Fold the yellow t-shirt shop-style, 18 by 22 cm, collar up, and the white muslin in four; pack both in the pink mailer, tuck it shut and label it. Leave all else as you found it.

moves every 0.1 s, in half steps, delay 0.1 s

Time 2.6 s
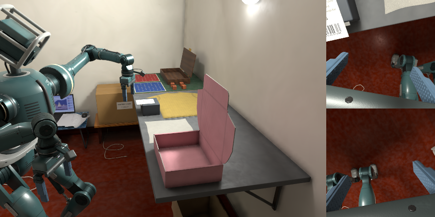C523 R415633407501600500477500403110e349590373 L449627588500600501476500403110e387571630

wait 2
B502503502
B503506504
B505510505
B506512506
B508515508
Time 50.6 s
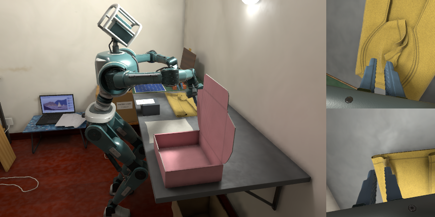C523 R556648609530595506407531481015e507582540 L531648684530595506407531481015e476601744

R510498501497500516500 L518500504497500516500e513492492
R508500501496500511500 L513502504498500512500
R506500500
hold
hold
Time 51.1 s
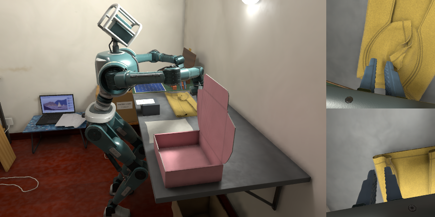C523 R559647609517598503404517480015e509583545 L535647685517599504403517480015e479599742

L500500500
hold
hold
R511510504500500506497 L513508504498500506497
R522524509498500512500 L523520508498500512500
R520540509497500516500 L518538508497500516500
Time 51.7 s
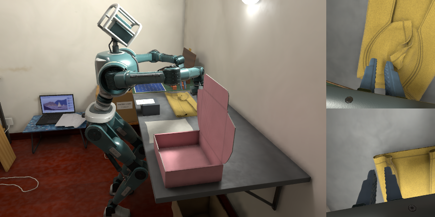C523 R559648610515599504403516480015e510584547 L536648686516599503403516480012e480600741

R511550506497500516500 L507548504496500518500
R500550500497500516500 L497548501497500516500
R492542499496500511500 L490538499498500512500
R486524497498500506500 L478522495
R482508496 L471506492499500502500
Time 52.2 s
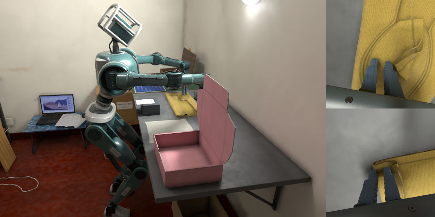C523 R562660611501600500402501480012e512592556 L538659687501600500402501480012e483604738

R478500495 L468500494
R480498496 L468500496
R480500496 L468500496
R480500496e496488486 L468500494
R480500496 L468500494e488494511
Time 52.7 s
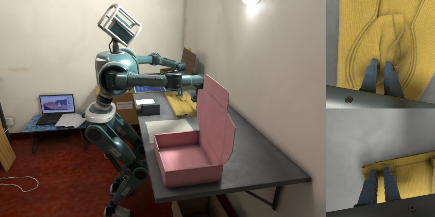C523 R556661610500600500402500480012e511592552 L529660685500600500402500480012e479605741

R480498496 L468500494
R480500496 L466500493
R480502497 L466502493
R480500497 L468500494
R480500496 L468500494
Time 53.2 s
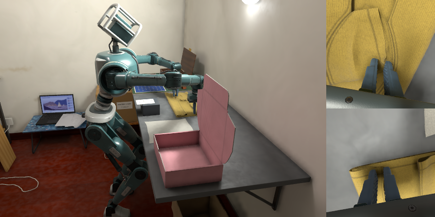C523 R551661609500600500402500480012e510589548 L520660683500600500402500480012e476604743

R480500496 L468500494
R480496496499500502505 L470498494500500500505
R480484496 L477486492
R478468495500500500505 L485470489500500500509
R477454494 L493456483
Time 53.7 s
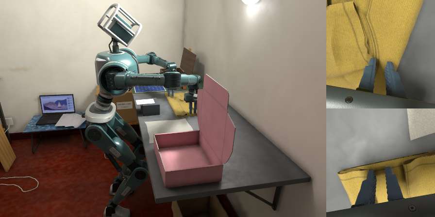C523 R545660608500600500402500480017e509588544 L512659681500600500402500480017e474604745

R475448492 L500450481
R477452492 L504454482
R485460495 L505462485
R492476499 L503480492
hold
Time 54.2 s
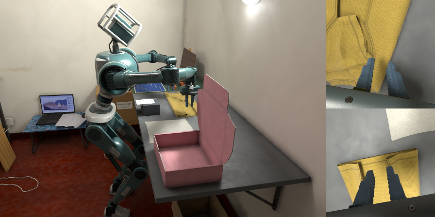C523 R539647606500600500402500480022e507581539 L512647677500600500402500480023e478600743

R500500500 L500500500
hold
R500500500500500500504 L503500499500498500503
R498502499500494500500 L511498497500494500500
R496502499499486497504 L522498497500488500504
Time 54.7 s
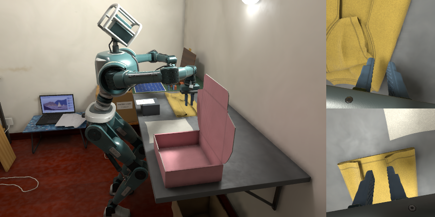C523 R539646606500600500402500479026e507580539 L512646676500600500402500479026e478600742

R494502498497482497500 L531496496500484500500
R492502499497480497500 L536496493500482500500e520490484
R491502501497476497500 L540496488500478500500e523492480
R492502499497474495504 L545496485500476500504
R492502499497472495500 L546496482500474500500
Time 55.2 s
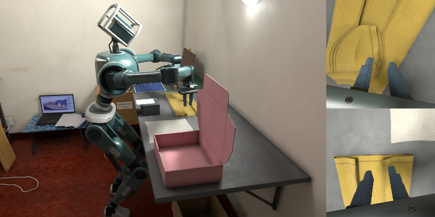C523 R537647606504600498408502460031e507580539 L522645674500600500408500462031e483599738

R490502499497470495500 L547496478500472500500
R489502501497468495500 L551496475500470500500
R489504501496466494503 L551496468501470498503
R490504499496466494500 L548496463501468498500
R488504498496464494500 L547498459500468500500
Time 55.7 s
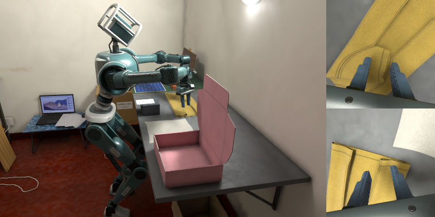C523 R534648606510599496425505434035e506580538 L536644667500600500422500438034e492599729

R487502500496464494500 L545498454498468499500
R487502500496464494504 L542500449499466497503
R487504500496462494500 L539500446501464498500
R487504500496462494500 L536502442500464500500e530490436
R487502500497464495500 L532504441500466500500
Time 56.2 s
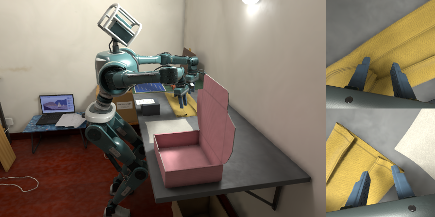C523 R530649605517598497453506412039e505580536 L548644653500600500446500416037e502599713

R489502503497464495504 L528504440501466498504
R489504501496466492500 L525506439501466498500
R487504500496466494500 L522506440499468497500
R489502501497468495500 L519508443498468499500
R489502503497470495500e496494494 L515510444500468500503
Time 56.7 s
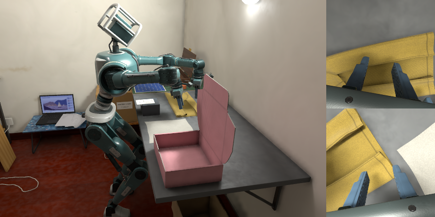C523 R527649606524597501485504401043e504579533 L555645637500600500476500403041e507598696

R489502501496470494500e496492494 L513510443500470500500
R491502501497472495500e496496494 L511510447499472497500
R493502502497476497500 L508510452499474497500
R492502499497480497500 L506510456500476500500
R494502500499482497500 L505512460500478500500
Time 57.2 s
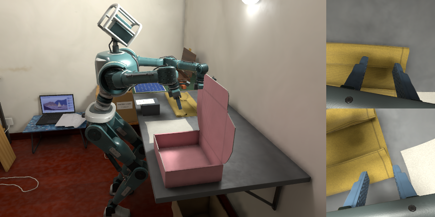C523 R525650606528596504511501401043e503578532 L558648622500600500504500400044e509599679

R496502501499486497500 L504512463500480500500
R496502501498492499500 L504510470500484500500
R497502501 L502512475499488497500
R500514500 L501522485499492497500
R500530500 L499532496
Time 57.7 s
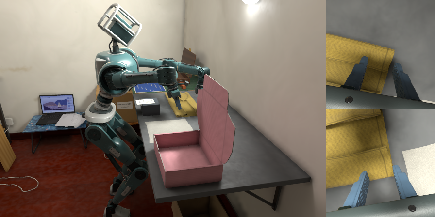C523 R524651606528596506520500402043e503578531 L559652613500600500520500402044e508600668

R500536500 L502536501
R500536500 L502534501
R500530500 L500528500
R500524500 L500524500
R500516500 L500518500
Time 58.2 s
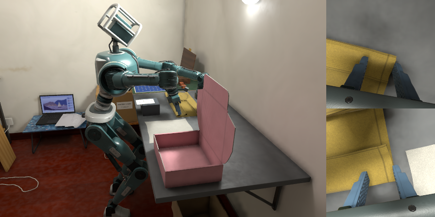C523 R524660606528596506520500402043e504583532 L559661613500600500520500402044e507604667

R500512500 L500512500
R500510500 L500508500
R500508500 L500508500
hold
hold
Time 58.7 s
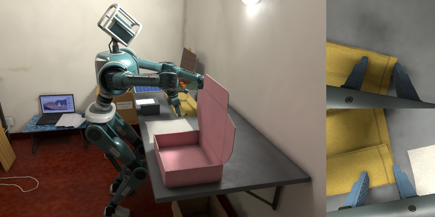C523 R524662606529596506520500402043e505585532 L559663613500600500520500402044e507606667

R500504500 L500504500
R500506500500500500495 L500504500500500500492
R499506502 L499506502
R499504504500498500493 L498506506501500503490e501494504
R498504506 L499504508
R498506506500500500495 L500504506500500500495
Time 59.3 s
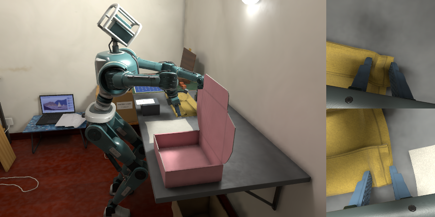C523 R524662607529595506520500402032e505586533 L559663614500600500520500402031e507605667

R497506508 L499504508
R497504508499500502494 L499506508500500500494
R498506506 L499506508
R498506506501500503494 L497504508502500501494
R497504508 L499504508
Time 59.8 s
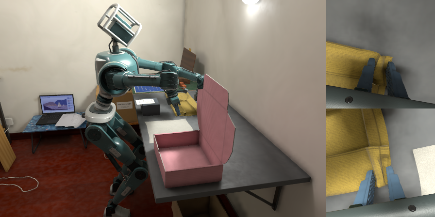C523 R523662608529596506520500402018e506586534 L559663615501600500520500402017e507605670

R498506506500500500494 L499506508499500502494
R498506506 L499504510
R498504506500500500496 L499504508500500500496
R498504506 L497506508
R498506506 L497506508
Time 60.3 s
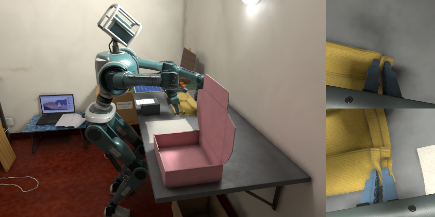C523 R523662610529595506520500402008e506586536 L559663617501600500520500402007e508606672

hold
hold
hold
R499504502 L501506504
hold
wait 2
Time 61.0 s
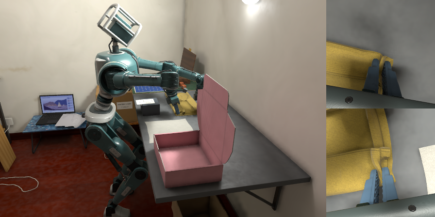C523 R523662611529595506520500402008e506586537 L558663618501600500520499402007e508606673

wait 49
R499492502 L500492506
R499478504497500501500 L499480508
R499470508 L499470508498500499500
R498468512498500499500 L497468509
R498468512 L498466512498500499500
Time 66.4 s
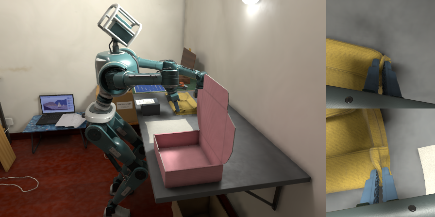C523 R523658612529596505520499402008e507584538 L558659619501600499520499402007e508604675

R497466514499502497500e501472515 L497464514
R496464518 L498464518498500499500
R497462522496500499500 L497464522496500499500
R496460524496500499500 L496460526
R495460528 L495460528498500499500
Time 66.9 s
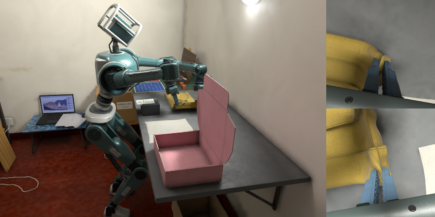C523 R522647617530595503519497402008e507577542 L557649624502600497520496402007e509600683

R496460532498502499500 L494460530499500497500
R494462536496502499500 L494462536497500497500
R492462542497500497500 L492462542e494478549
R494462544497500497500 L492462544498500499500e494482544
R492464548 L493464546496500499500e492486550
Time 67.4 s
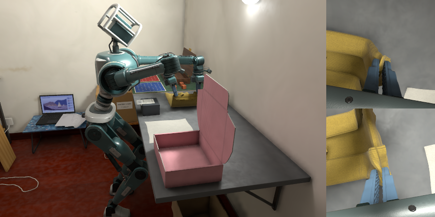C523 R520636627532595500518494402008e508571552 L555637634504600495520494402007e508596694

R491468552498502499500 L491468552
R491472554497502497500 L490472556498500499500
R491472558 L490472556496500499500
R491478560497500497500 L491476558496500499500
R490482562 L490482562496500499500
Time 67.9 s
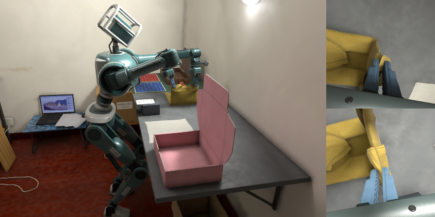C523 R517628642534594497517491402008e508566568 L553629649506599491519490402007e504593708

R490486562496502499500 L489486564
R489490564 L489490564499500497500
R489496564499500497500 L489496564497500497500
R491500560499500497500 L491500560
R494500538499500497500 L494502538498500499500
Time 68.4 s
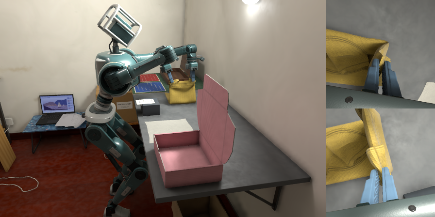C523 R514625659535594494516488402008e504565587 L549626667508599488519487403007e496594723

hold
hold
hold
hold
hold
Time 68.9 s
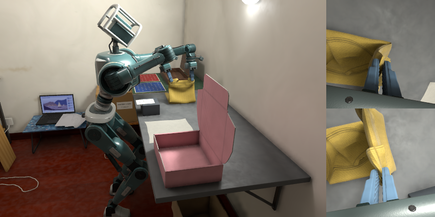C523 R513625662536593494516487402008e503566592 L549626670509599488519486403007e494595727

hold
R501500498 L501500498
R502500494500502500500 L502500494 B499501501
R503500491 L504500489 B499503503
R504500487 L505500485500502500500 B498505504
R506500483500502500500 L506500481 B498507504
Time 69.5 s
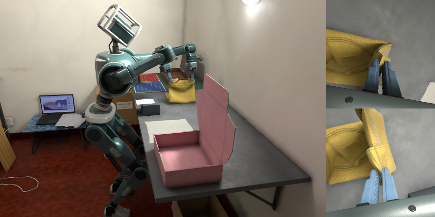C523 R513625662536593494515488402008e503565592 L549626669509599488520487403007e494595727

R508500477 L508500475500502500500 B498508505
R511500474500502500500 L509500472500502500500e515492480 B497509506
R511500472498504499500 L511500466500504500500e515492475 B497510507
R511500468 L510500463e519494468 B497512507
R512502464499504502500 L513500460500504500500e516496470 B496513508
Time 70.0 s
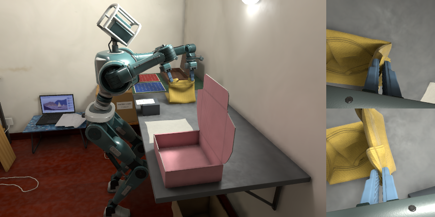C523 R513625662536593494515487402008e504564592 L549626669508599488519487403007e494593727

R513500460 L515500456 B496513509
R514498458500504500500 L513498454498504499500 B495514510
R516500459500504500500 L516500453498504499500 B495515510
R514500458500504500500 L516500453500504500500 B495515510
R515500456500504500500 L516500451501504498500 B496515510
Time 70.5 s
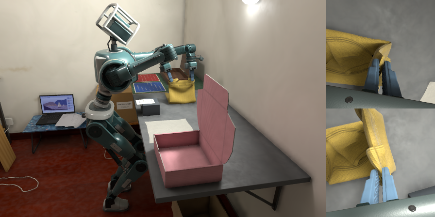C523 R513625662535593494515487402008e505564592 L549626669508599488519486403007e493592727

R515500454500504500500 L516500451501504498500 B496515510
R515500456498504499500 L516500453500504500500 B495515510
R514500458498504499500 L516500453500504500500 B495515510
R514500458500504500500 L513500454500504500500 B495515510
R515500461500504500500 L515500456500504500500 B496514510
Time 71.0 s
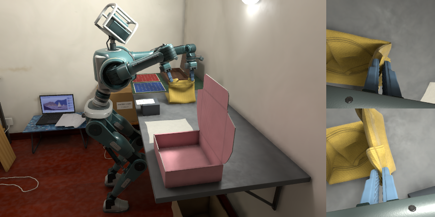C523 R513625662536593493516487402008e504564593 L549626669508599488519487403007e491591725

R513500462500504500500 L514500458500504500500 B496513509
R512500464500504500500 L513500460 B496512508
R511500468500504500500 L512500464499502497500 B496511507
R509498473e494494475 L510500470499504497500 B497510507
R508500475500502500500 L509500473e506490470 B498509506
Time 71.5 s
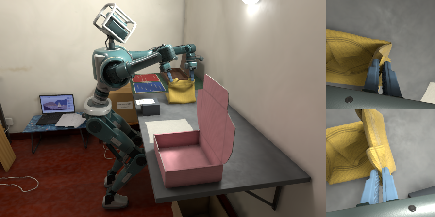C523 R513625662536593494515488402008e503564592 L549626669509599488519486403007e488590723

R509500480 L508498477500502500500 B498507505
R508500484500502500500 L506498481 B498506504
R504500489 L504500487 B499504503
R503500492 L503500492 B499503501
hold
